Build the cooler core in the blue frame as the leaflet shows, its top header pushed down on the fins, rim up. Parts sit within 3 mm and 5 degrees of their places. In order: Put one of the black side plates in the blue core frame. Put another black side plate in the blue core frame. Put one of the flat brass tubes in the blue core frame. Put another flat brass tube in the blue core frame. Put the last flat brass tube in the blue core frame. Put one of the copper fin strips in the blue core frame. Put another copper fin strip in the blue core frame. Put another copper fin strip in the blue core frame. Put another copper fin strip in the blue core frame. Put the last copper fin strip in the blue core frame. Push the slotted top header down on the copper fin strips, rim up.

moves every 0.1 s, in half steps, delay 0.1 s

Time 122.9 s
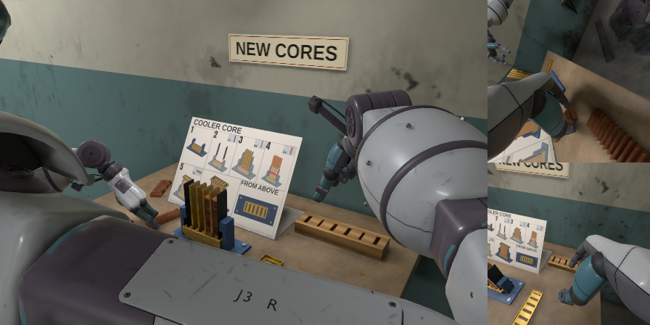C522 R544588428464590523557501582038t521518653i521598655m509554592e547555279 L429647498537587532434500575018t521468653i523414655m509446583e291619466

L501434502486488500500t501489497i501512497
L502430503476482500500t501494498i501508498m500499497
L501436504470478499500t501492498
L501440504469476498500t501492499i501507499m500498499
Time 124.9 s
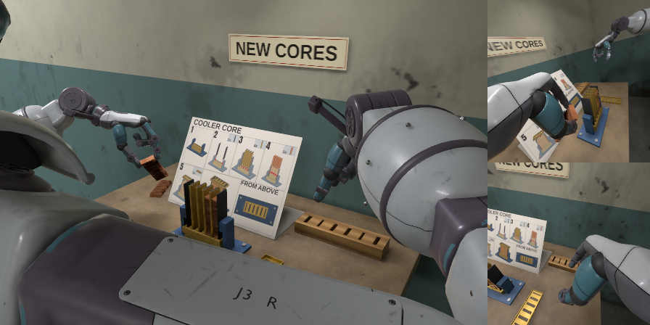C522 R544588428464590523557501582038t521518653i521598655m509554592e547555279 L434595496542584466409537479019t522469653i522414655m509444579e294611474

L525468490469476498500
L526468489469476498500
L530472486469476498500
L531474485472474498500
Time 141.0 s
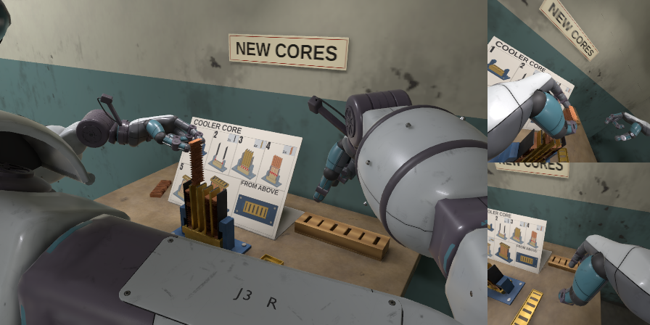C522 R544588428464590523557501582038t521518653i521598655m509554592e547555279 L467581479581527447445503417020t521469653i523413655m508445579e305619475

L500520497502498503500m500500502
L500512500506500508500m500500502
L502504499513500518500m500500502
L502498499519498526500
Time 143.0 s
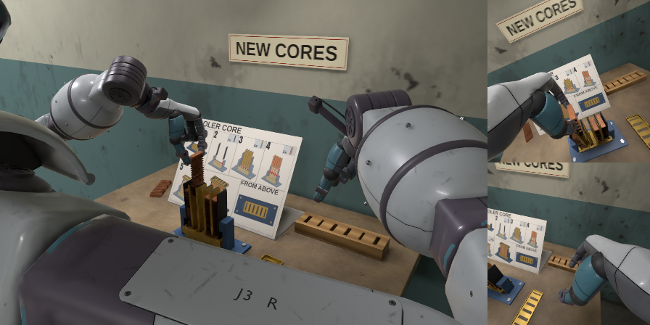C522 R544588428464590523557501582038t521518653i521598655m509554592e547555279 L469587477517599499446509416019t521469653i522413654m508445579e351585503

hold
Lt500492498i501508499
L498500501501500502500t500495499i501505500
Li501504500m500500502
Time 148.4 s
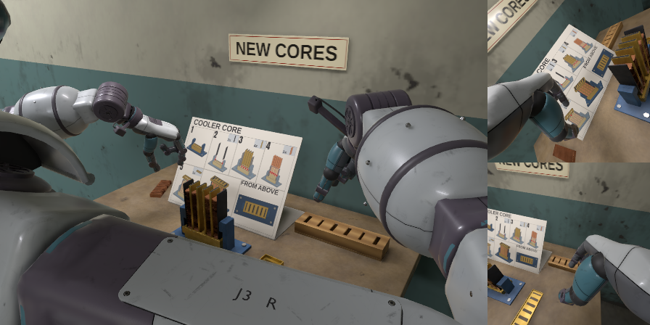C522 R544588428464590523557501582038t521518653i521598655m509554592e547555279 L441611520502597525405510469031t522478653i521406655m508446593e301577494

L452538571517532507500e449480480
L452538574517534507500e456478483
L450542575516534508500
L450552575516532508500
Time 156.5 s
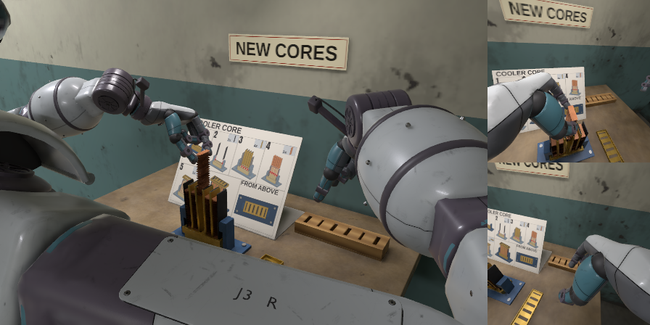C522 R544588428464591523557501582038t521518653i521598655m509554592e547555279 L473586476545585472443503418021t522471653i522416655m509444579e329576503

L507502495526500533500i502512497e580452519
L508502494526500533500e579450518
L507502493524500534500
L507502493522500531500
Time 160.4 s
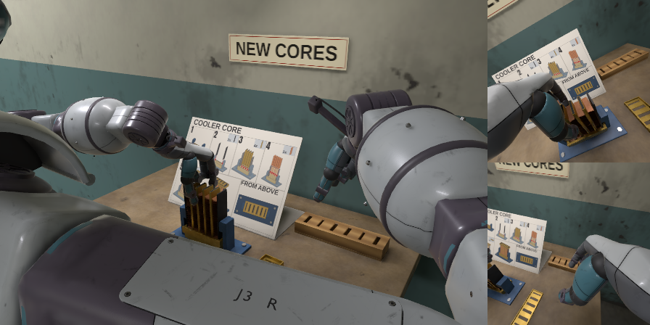C522 R544588428464590523557501582038t521518653i521598655m509554592e547555279 L473613475513599497444504417032t521478653i522406655m509446592e348578505

hold
Ri500501500m500500501
Rt500492501i501509501m499501514
Rt500481501i504520501m498515539
Rt501476500i506527499m497550557
Rt501477498i507521498m498566547
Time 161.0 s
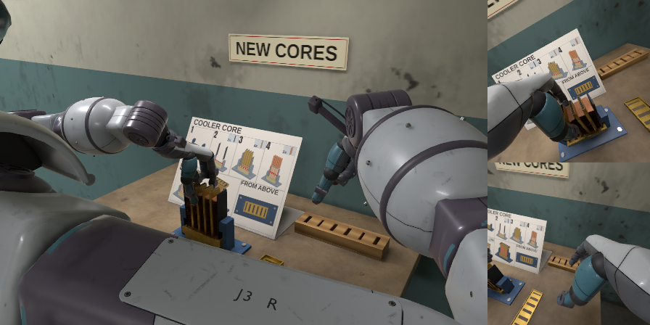C522 R544588428464590523557501582071t521501654i525618656m507568632e547555279 L473613475513599497444504417032t521478653i522406655m509446592e348578505

Rt500485498i505512498m499554522
Rm500533503
Rt500497499m500515499
hold
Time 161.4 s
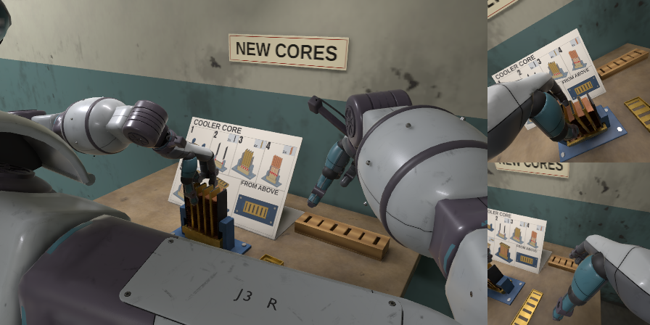C522 R544588428464590523557501582119t521487652i530628654m505627654e547555279 L473613475513599497444504417032t521478653i522406655m509446592e348578505

Rt500505501i500499500m500499500
R494492502500496500500t500509501i500496500m500493500 L500482500t500504500i500496500
R488482504500492497500t500512501i500493500m500490500 L500458500e505472507
R476494507501482494500t500511500i500494499m500489500 L493426505e500456510
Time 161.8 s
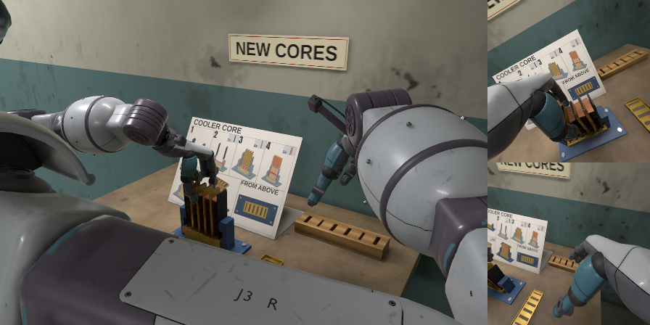C522 R543586429464591523555501584106t521495653i529621656m506623654e547555280 L473610475513599497444505417035t521480653i522403655m509446592e348576505

R465522510501470492500t500511500i500495498m500489500 L484406512499500498500e490450510
R459544512502464489500t500511500i500494499m500489500 L467406526495502496500e456454507
R463548514502462489500i500492500m500489500 L447418543493502493500e418460502
R465546513502462489500t500507500i500490500m500495500 L427442559491500491500e387474492
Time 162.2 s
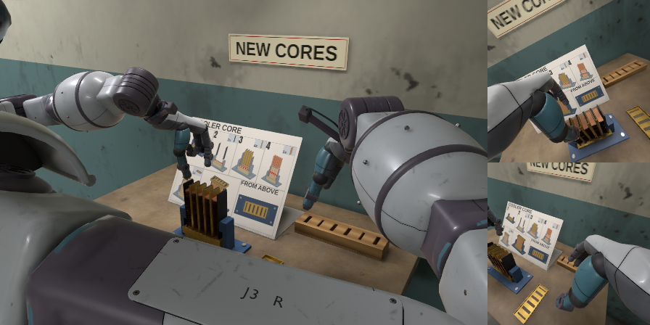C522 R536593431467593516534496594083t522508653i529613655m506609654e548558283 L467592480515599494443504418037t521482653i522402655m509446592e340567507

R467544512502462489500t500505500i500489500m500495500 L414464569491500491500e370486482
R468540510502464489500t500504500i500495500m500496500 L409480572490500493500e360490472
R470542509502464489500t500500501i501500500m500499500 L408486571491502491500e360490462
R471542508502462489500t500504500i500498500m500498500 L411486571490502490500e367486455
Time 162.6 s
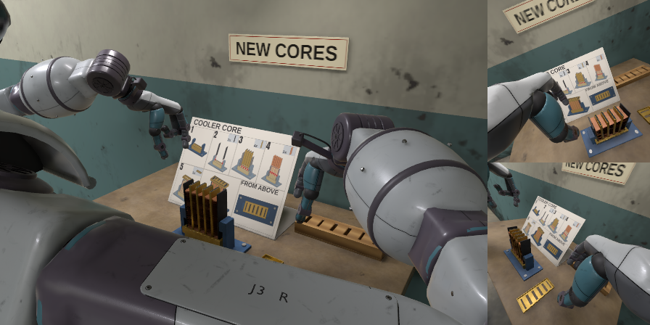C522 R530602432471595509507493599071t522512653i529604655m506604654e549562288 L449586493521597488443503418037t521482653i522402655m509446592e313564501

R471542508502462489500t500501500i500498500 L411488571490500490500e371484450
R471540508502462489500t500503500 L409488572490500490500e382480444
R471540508502462489500t500499500 L409488572491500491500e388476442
R471540508502462489500m500499500 L409488572491500491500
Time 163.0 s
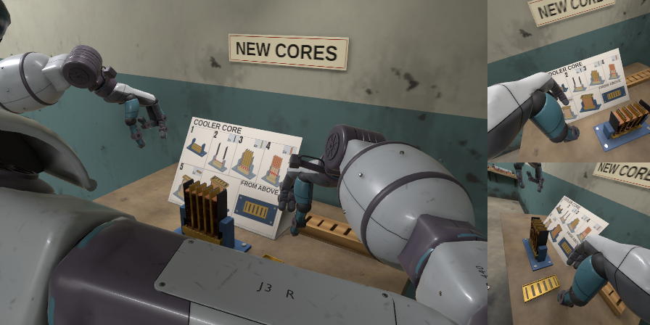C522 R524610434477597504479491597068t522514653i530602655m506603654e551566294 L431583507527594482443501418037t521482653i522402655m509446592e288560490

R471540508500464490500t500499500 L411488571491500491500
R473540510499464488500e507522541 L411494571491500491500
R470542509501462487500e506522540 L412502570493500493500
R470542509502462489500e505522541 L433520555495500493500
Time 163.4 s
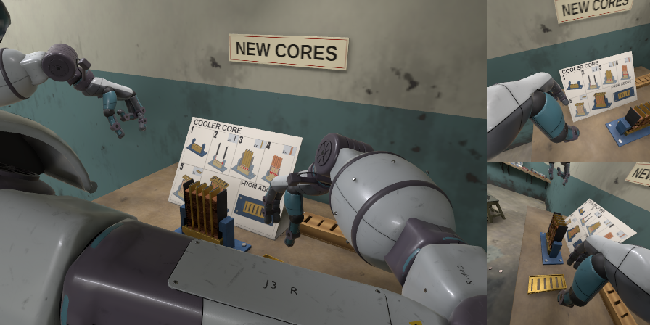C522 R519618435485599500454492588068t522514653i530602655m506602654e552571301 L413582521533592477442500418037t521482653i522402655m509446592e271555478

R469542508502462489500e503524539 L462534532
R470546509502462489500e503526542 L485534513499500498500
R471550508501462487500
R471554508502464489500
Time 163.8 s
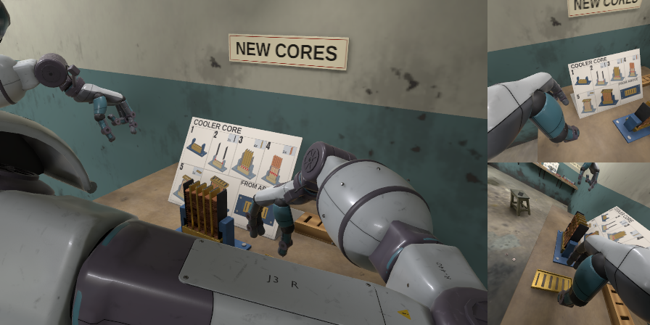C522 R513628437493600499431496573068t522514653i530602655m506602654e552577310 L408587526534591476442500418037t521482653i522402655m509446592e267554475

R470556506502464489500
R476556505500472490500
R485552503499484496500
R496536501499494498500
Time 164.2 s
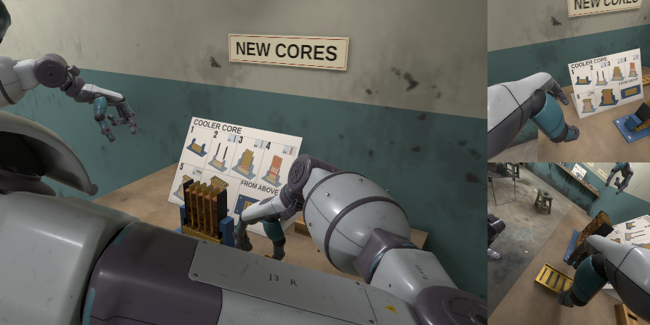C522 R508639438499600499418499558068t522514653i530602655m506602654e552583316 L408587526534591476442500418037t521482653i522402655m509446592e267554475

hold
R500502500
hold
hold
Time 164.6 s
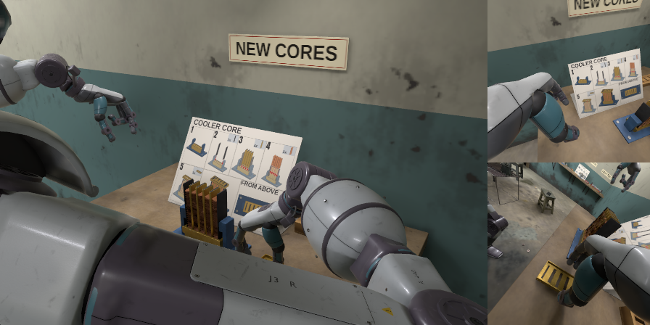C522 R508641438499600499418500557068t522514653i530602655m506602654e551583317 L408587526534591476442500418037t521482653i522402655m509446592e267554475

R502512499502502499500t500501500i500499500
R503528498502506499500
R500536497
R500530500500504500500m500499500e498506497
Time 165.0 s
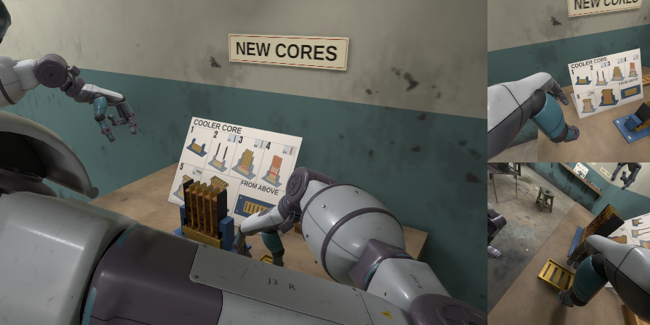C522 R508646437500600500419500559067t522514653i530602655m506602654e551585315 L408587526534591476442500418037t521482653i522402655m509446592e267554475

R500520500t500504500i500496500m500496500e500498497
R500510500t500505500i500495500m500495500
R500506500i500495500m500495500
Rt500504500i500495500m500495500
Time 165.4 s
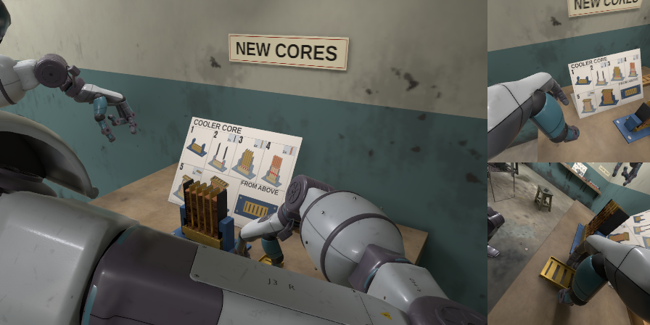C522 R508648438499600500420500560060t522518653i529599655m506598655e551585315 L408587526534591476442500418037t521482653i522402655m509446592e267554475

R502504499t500504500i500495500m500495500
Ri500495500m500495500
Rt500504500i500495500m500499500
Rt499500500i500495500m500501500
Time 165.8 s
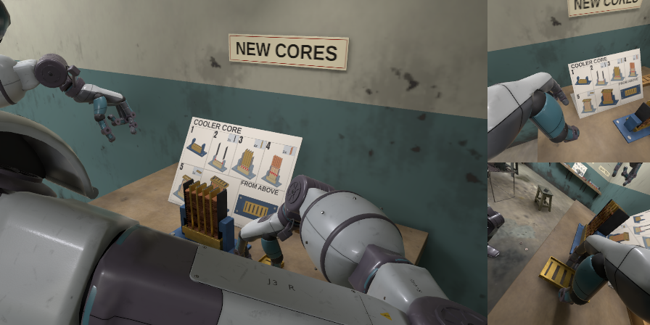C522 R508648438499600500420500560055t522520654i529595655m506594655e551585315 L408587526534591476442500418037t521482653i522402655m509446592e267554475

Ri500495500
Ri500494500
Rt500504499i500498499m500498499
Rt501510499i500495499m500496499
Rt501516498i500492498m500495499
R500502500i500490499
R498496501m500495499
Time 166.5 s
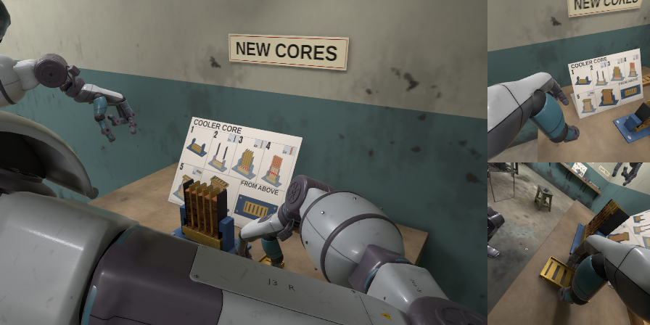C522 R508648437499600500420500560051t522521653i529593654m506593654e551585315 L408587526534591476442500418037t521482653i522402655m509446592e267554475

R498478501t501514498
R498456501
R500430500500510500500
R499412498500522500500 L499500498
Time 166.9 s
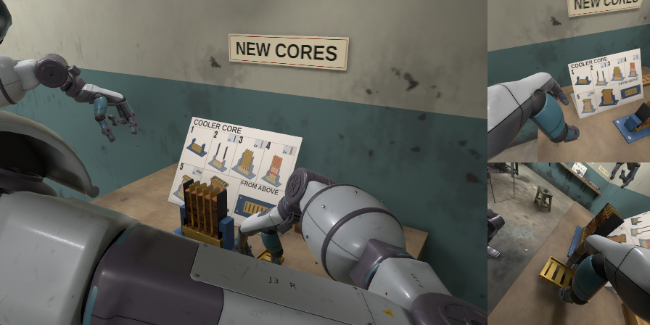C522 R508640438500600499421500562051t522521653i529593655m506593654e552582315 L408587526534591476442500418037t521482653i522402655m509446592e267554475

R500406497500532500500
R499414498501538502500e506458471
R500422500501540502500
R501426502500540500500
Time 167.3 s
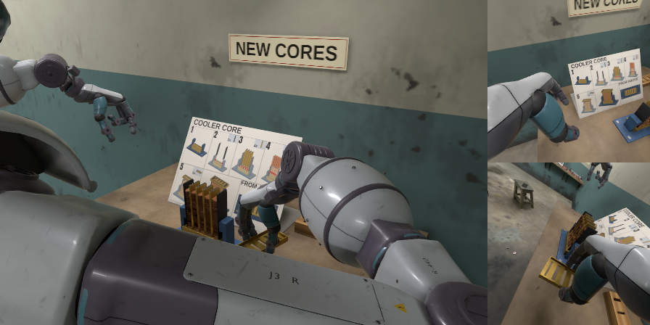C522 R508623437499600499439500580051t522521653i529593655m506593654e553574310 L408587526534591476442500418037t521482653i522402655m509446592e267554475

R495432506500540500500
R490436510502540499500
R483440514502540499500
R479442522500540500500
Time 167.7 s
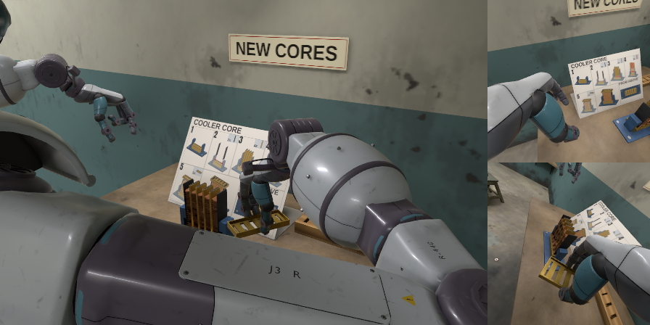C522 R507610439500600500464501593051t522521653i529593655m506593654e554570309 L408587526534591476442500418037t521482653i522402655m509446592e267554475

R472452530501540502500
R467462536500540500500e508494556
R462472539500540500500
R460476543502538499500
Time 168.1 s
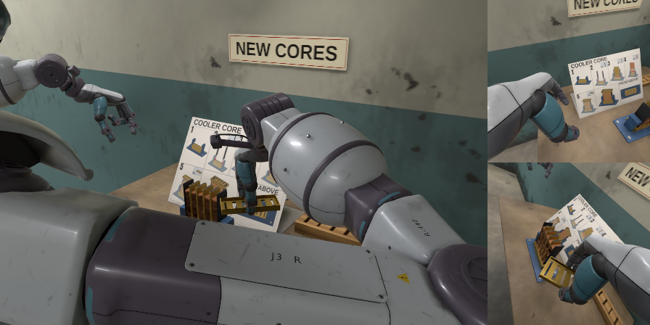C522 R500602446500600499493501600051t522521653i529593655m506593654e555569320 L408587526534591476442500418037t521482653i522402655m509446592e267554475

R456482546502540499500
R455484547500540500500
R453486548500540500500
R454488550499540498500e488502614
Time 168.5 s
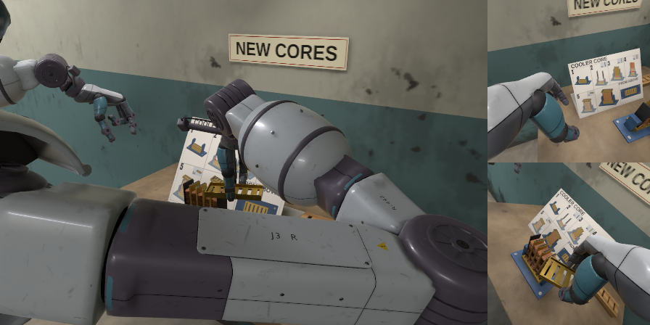C522 R492598455499600500521501598051t522521653i529593655m506593654e554572340 L408587526534591476442500418037t521482653i522402655m509446592e267554475

R451488552499540498500e483498620
R448486554500540497500e475498626
R444490559500538497500e464502632
R439498563499534498500e455504630
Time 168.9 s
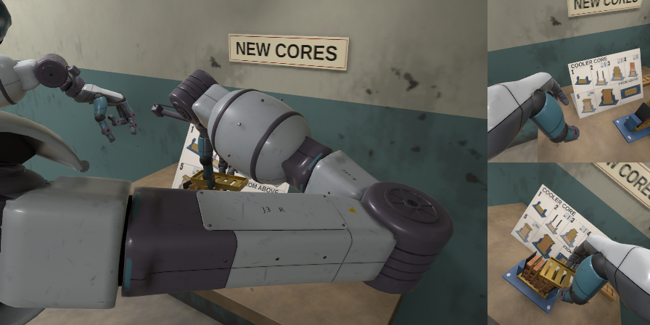C522 R482596466500600500548500588051t522521653i529593655m506593654e549572364 L408587526534591476442500418037t521482653i522402655m509446592e267554475

R450516553499524498500e460508599
R466532534
R486532515
R497514502500500500500
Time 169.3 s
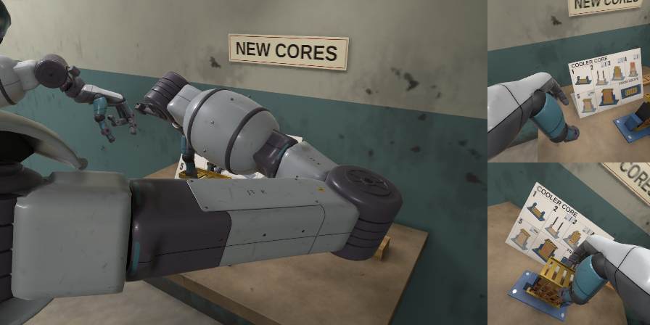C522 R474601474500600499557501582051t522521653i529593655m506593654e543575378 L408587526534591476442500418037t521482653i522402655m509446592e267554475

hold
hold
hold
hold
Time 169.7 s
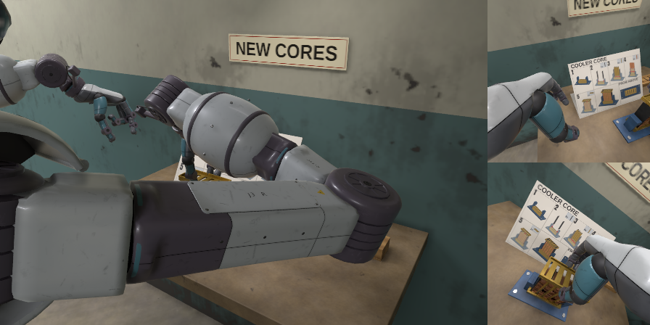C522 R474601474500600499557501582051t522521653i529593655m506593654e543575378 L408587526534591476442500418037t521482653i522402655m509446592e267554475

R503504498503498505500
R504508495506498508500
R504510495506500508500
R500510497
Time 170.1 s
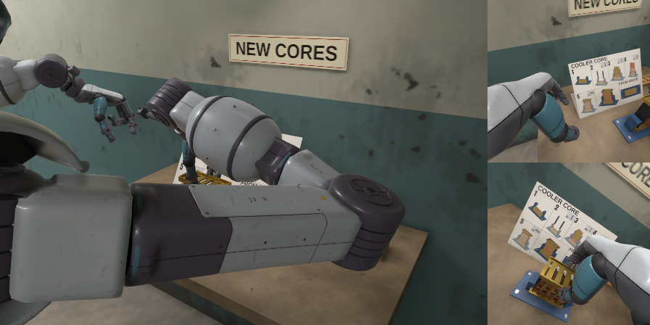C522 R474603473496600502556501583051t522521653i529593655m506593654e544577374 L408587525534591476442500418037t521482653i522402655m509446592e267554475

R498508501
R495508503499500498500
R495506503498500497500
R495504503497500495500
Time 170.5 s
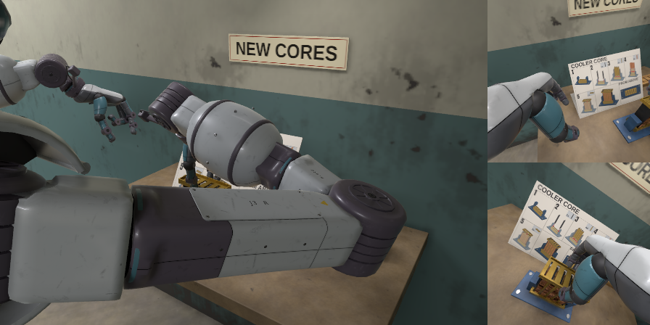C522 R474604474497600502557501582051t522521653i529593655m506593654e543578375 L408587526534591476442500418037t521482653i522402655m509446592e267554475

R497504502495500493500
R498506501495500493500
hold
hold
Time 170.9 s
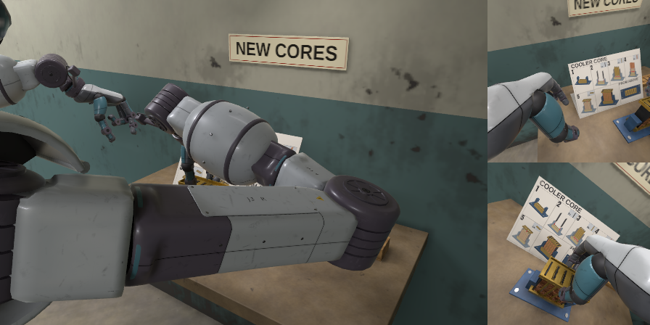C522 R473606474500600499557501582051t522521653i529593655m506593654e542578377 L408587526534591476442500418037t521482653i522402655m509446592e267554475

hold
R500506500500498500500
R500516500
R500518500
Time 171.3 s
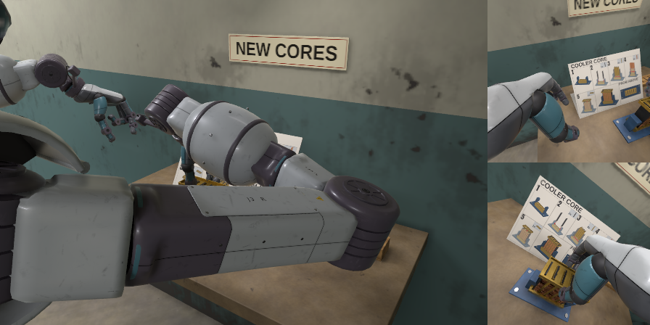C522 R473607474500600499556501583051t522521653i529593655m506593654e542579377 L408587526534591476442500418037t521482653i522402655m509446592e267554475

R500514500
hold
hold
hold
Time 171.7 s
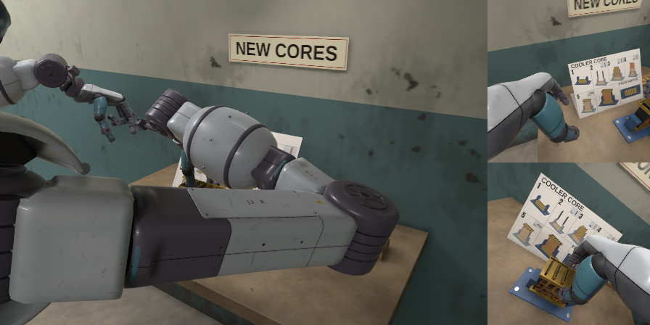C522 R473608474500600499556501583051t522521653i529593655m506593654e542579376 L408587526534591476442500418037t521482653i522402655m509446592e267554475

hold
Rt500507499i500495499m500497499
Rt500501500i500500501m500499500
Rt500499500i500501500m500501500
Ri500501500
R500504500t500499500i500501499m500501500
Rt500499500i500501500m500502500
Rt500495500i500505500m500505500
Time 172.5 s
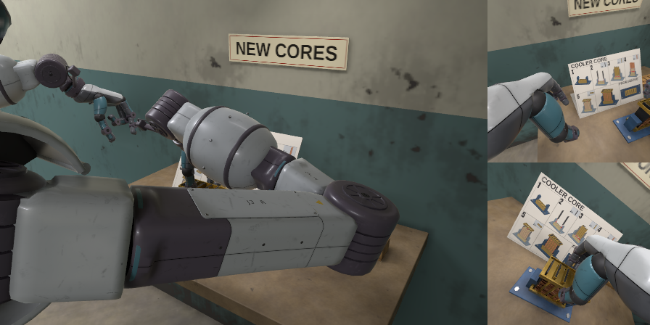C522 R474609474500600499556501583055t521519653i530595655m505595654e542580376 L408587526534591476442500418037t521482653i522402655m509446592e267554475

Rt500493500i500507500m500507500
Rt500495500
Rt500498500
hold
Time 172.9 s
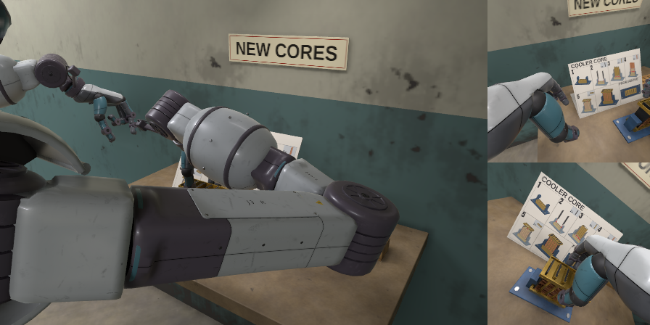C522 R473609474500600499556501583068t521514653i530602655m505602654e542580376 L408587526534591476442500418037t521482653i522402655m509446592e267554475

Rt500501500
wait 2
R500476500t500497500i500503500m500503500e503480505
R503448498t500493500i500507500m500507500e506468505
R521426488502500503500t500490500i500510500m500510500e515460487
